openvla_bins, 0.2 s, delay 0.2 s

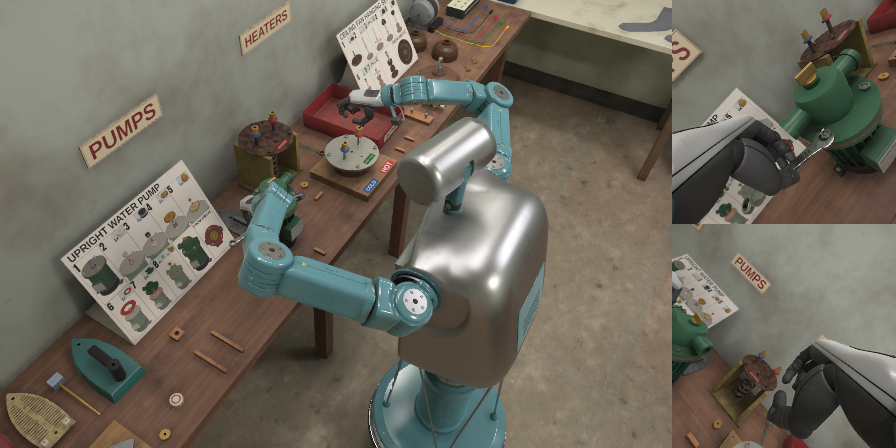R 38 -302 1643, -39 50 77, -85 -51 -10, 5, tips 18 32 106, 18 62 108, 6 43 74. L -221 3 1568, -3 65 76, 73 54 -42, 8, tips 16 -34 124, 24 -58 125, 8 -58 125. Base. Camera 1347, 0 -67 -74

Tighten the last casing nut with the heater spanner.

128 128 128 128 128 128 13 128 128 128 128 128 128 128 128 128 126 131 124 128 128 128 0 128 128 128 128 128 128 128 128 128 128 128 128
